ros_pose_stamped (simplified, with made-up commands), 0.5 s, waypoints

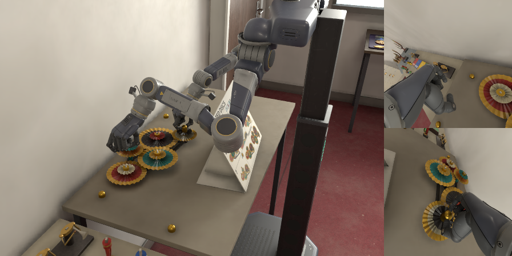R 418 54 864, 0 1 -100, 49 87 1, 11, tips 17 29 106, 18 65 107, 7 45 62, -10 43 56, -22 42 51. L 444 480 1003, -1 0 -100, -54 -84 0, 19, tips 16 -23 107, 17 -71 108, 6 -43 74, -10 -40 66, -21 -39 59. Base. Camera -201 1402 1735, 34 -79 -50, -92 -40 0
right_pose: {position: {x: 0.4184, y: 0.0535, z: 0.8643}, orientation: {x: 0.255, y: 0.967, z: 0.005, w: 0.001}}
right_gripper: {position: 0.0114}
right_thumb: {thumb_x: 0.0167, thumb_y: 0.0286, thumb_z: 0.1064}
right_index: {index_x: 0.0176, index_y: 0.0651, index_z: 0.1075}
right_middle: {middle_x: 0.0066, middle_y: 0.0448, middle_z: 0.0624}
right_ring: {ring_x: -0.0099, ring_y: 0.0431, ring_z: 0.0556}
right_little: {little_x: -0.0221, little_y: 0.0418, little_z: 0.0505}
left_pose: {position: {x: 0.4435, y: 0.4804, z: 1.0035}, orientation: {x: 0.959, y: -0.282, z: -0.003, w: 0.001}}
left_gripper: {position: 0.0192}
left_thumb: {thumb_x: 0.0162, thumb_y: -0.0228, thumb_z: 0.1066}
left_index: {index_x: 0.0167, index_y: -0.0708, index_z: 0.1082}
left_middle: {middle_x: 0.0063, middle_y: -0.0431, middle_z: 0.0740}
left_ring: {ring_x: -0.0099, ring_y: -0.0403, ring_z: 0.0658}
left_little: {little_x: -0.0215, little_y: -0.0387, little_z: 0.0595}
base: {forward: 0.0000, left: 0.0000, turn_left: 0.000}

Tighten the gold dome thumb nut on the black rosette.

right_pose: {position: {x: 0.4182, y: 0.0543, z: 0.8638}, orientation: {x: 0.141, y: 0.990, z: 0.002, w: 0.001}}
right_gripper: {position: 0.0158}
right_thumb: {thumb_x: 0.0157, thumb_y: 0.0252, thumb_z: 0.1075}
right_index: {index_x: 0.0168, index_y: 0.0686, index_z: 0.1076}
right_middle: {middle_x: 0.0066, middle_y: 0.0449, middle_z: 0.0624}
right_ring: {ring_x: -0.0100, ring_y: 0.0434, ring_z: 0.0555}
right_little: {little_x: -0.0214, little_y: 0.0409, little_z: 0.0512}
left_pose: {position: {x: 0.4434, y: 0.4806, z: 1.0033}, orientation: {x: 0.959, y: -0.282, z: -0.003, w: 0.001}}
left_thumb: {thumb_x: 0.0163, thumb_y: -0.0228, thumb_z: 0.1066}
left_index: {index_x: 0.0166, index_y: -0.0715, index_z: 0.1081}
left_middle: {middle_x: 0.0063, middle_y: -0.0436, middle_z: 0.0734}
left_ring: {ring_x: -0.0099, ring_y: -0.0404, ring_z: 0.0658}
left_little: {little_x: -0.0208, little_y: -0.0389, little_z: 0.0586}
base: {forward: 0.0000, left: 0.0001, turn_left: 0.000}
